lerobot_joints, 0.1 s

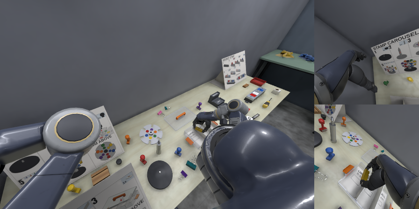R joints 107 36 -51 90 68 -102 -54, 291 -485 97, -6 17 -98, 95 32 0, 22, tips 15 20 124, 15 70 125, 6 45 64, -10 43 57, -22 42 52. L joints -36 98 57 113 -79 -97 -55, 433 318 374, 0 1 -100, -94 -34 0, 96, tips 15 12 123, 21 -106 124, 4 -106 125, -13 -107 122, -28 -104 102. Torso joints 601. Base. Camera 101 -49 668, 60 -42 -68, -57 -82 0
{"right_j1.pos": 106.8, "right_j2.pos": 36.0, "right_j3.pos": -50.6, "right_j4.pos": 89.9, "right_j5.pos": 68.2, "right_j6.pos": -102.3, "right_j7.pos": -53.9, "right_grip.pos": 23, "right_thumb_x.pos": 14.9, "right_thumb_y.pos": 20.0, "right_thumb_z.pos": 124.5, "right_index_x.pos": 15.1, "right_index_y.pos": 69.6, "right_index_z.pos": 125.1, "right_middle_x.pos": 6.2, "right_middle_y.pos": 44.5, "right_middle_z.pos": 63.9, "right_ring_x.pos": -9.9, "right_ring_y.pos": 42.8, "right_ring_z.pos": 57.1, "right_little_x.pos": -22.0, "right_little_y.pos": 41.7, "right_little_z.pos": 51.9, "left_j1.pos": -35.9, "left_j2.pos": 98.5, "left_j3.pos": 56.8, "left_j4.pos": 112.7, "left_j5.pos": -79.1, "left_j6.pos": -96.9, "left_j7.pos": -55.1, "left_grip.pos": 100, "left_thumb_x.pos": 15.1, "left_thumb_y.pos": 12.0, "left_thumb_z.pos": 123.1, "left_index_x.pos": 21.1, "left_index_y.pos": -105.7, "left_index_z.pos": 124.2, "left_middle_x.pos": 4.0, "left_middle_y.pos": -106.2, "left_middle_z.pos": 125.3, "left_ring_x.pos": -12.5, "left_ring_y.pos": -106.9, "left_ring_z.pos": 121.5, "left_little_x.pos": -28.1, "left_little_y.pos": -104.4, "left_little_z.pos": 102.2, "t1.pos": 601.4, "forward.pos": 0.0, "left.pos": 0.0, "turn_left.pos": 0.0}

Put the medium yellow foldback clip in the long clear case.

{"right_j1.pos": 105.8, "right_j2.pos": 32.2, "right_j3.pos": -42.8, "right_j4.pos": 88.1, "right_j5.pos": 60.5, "right_j6.pos": -100.2, "right_j7.pos": -52.3, "right_grip.pos": 7, "right_thumb_x.pos": 15.0, "right_thumb_y.pos": 31.2, "right_thumb_z.pos": 122.7, "right_index_x.pos": 16.2, "right_index_y.pos": 57.6, "right_index_z.pos": 123.0, "right_middle_x.pos": 6.2, "right_middle_y.pos": 44.5, "right_middle_z.pos": 63.7, "right_ring_x.pos": -9.9, "right_ring_y.pos": 43.0, "right_ring_z.pos": 56.7, "right_little_x.pos": -21.7, "right_little_y.pos": 41.9, "right_little_z.pos": 51.3, "left_j1.pos": -35.9, "left_j2.pos": 98.5, "left_j3.pos": 56.8, "left_j4.pos": 112.7, "left_j5.pos": -79.1, "left_j6.pos": -96.9, "left_j7.pos": -55.1, "left_grip.pos": 100, "left_thumb_x.pos": 15.0, "left_thumb_y.pos": 12.0, "left_thumb_z.pos": 123.1, "left_index_x.pos": 21.1, "left_index_y.pos": -105.7, "left_index_z.pos": 124.2, "left_middle_x.pos": 4.0, "left_middle_y.pos": -106.2, "left_middle_z.pos": 125.3, "left_ring_x.pos": -12.5, "left_ring_y.pos": -106.9, "left_ring_z.pos": 121.5, "left_little_x.pos": -28.2, "left_little_y.pos": -104.4, "left_little_z.pos": 102.2, "t1.pos": 601.2, "forward.pos": -0.2, "left.pos": -0.1, "turn_left.pos": 0.0}
